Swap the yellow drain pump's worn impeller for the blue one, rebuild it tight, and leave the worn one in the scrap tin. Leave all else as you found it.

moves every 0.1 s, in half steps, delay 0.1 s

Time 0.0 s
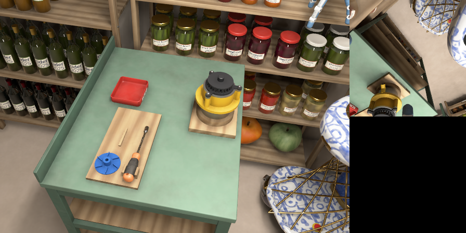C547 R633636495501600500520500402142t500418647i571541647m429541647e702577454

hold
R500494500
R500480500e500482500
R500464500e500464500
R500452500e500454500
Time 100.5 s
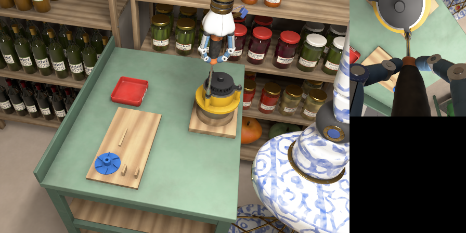C547 R534640441499600497517498402019t500485646i517510646m485509646e594559391

R502486501500544500500t502511494
R502492501500594500500t502511494
R500498500500618500500t502511494
R501498498500622500500t502511495
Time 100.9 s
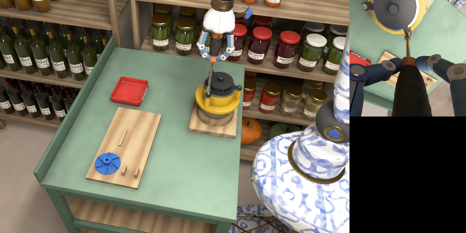C547 R534638442498600499464498407019t500485645i517510646m485509646e595559390

R501498498500622500500t502511495
R501498498500622500500t502511495
R500500500499624502500t502511495
R500500500499624502500t502511495
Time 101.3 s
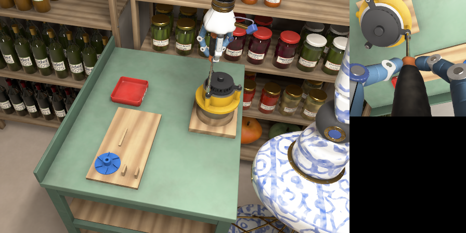C547 R534638441498600501405498470019t500485646i517510646m485509646e596558389

R501500498500622500500t502511495
R501498498500622500500t502511494
R501498498500622500500t502511494
R500500500499622502500t502511494
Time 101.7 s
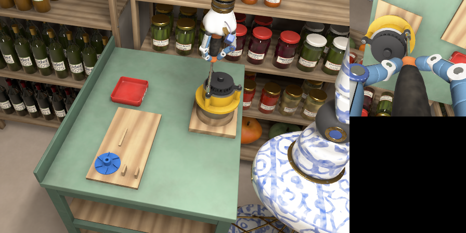C547 R534638441500600502417498556019t500485645i517510646m485509646e596558389

R498500499499622502500t502511495
R498498499500622500500t502511495
R498498499500622500500t502511495
R500500500499622502500t502511495
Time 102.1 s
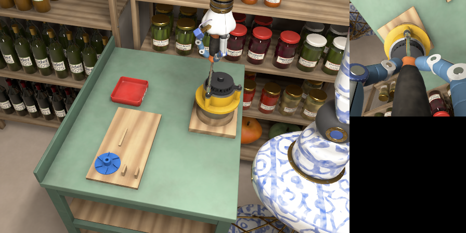C547 R534638441502600502491498600019t500485646i517510646m485509646e594559389

R500500500499622502500t502511495
R500498500500622500500t502511495
R497498500500622500500t502511494
R497500500500624500500t502511494
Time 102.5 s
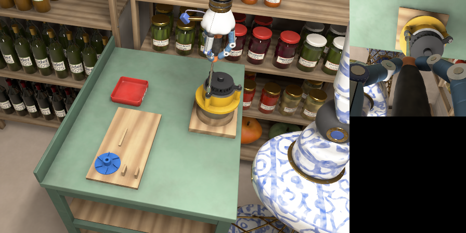C547 R534638441503600500572498569019t500485646i517510646m485509646e593559389

R500500500500622500500t502511494
R500500500500614500500t502511495m526491485
R500498500500572500500t502511495
R500498500500528500500t502511495
